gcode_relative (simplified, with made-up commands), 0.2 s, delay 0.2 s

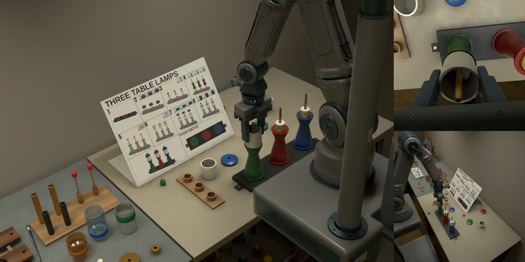R 378 17 959, 0 1 -100, -1 -100 -1, 50. Base. Camera -582 909 1899, 67 -47 -57, -62 -78 -7

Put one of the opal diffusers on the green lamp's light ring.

G91 G1 X-0.8 Y-0.4 Z0.9 A0.0 B0.0 C0.0 S64.7
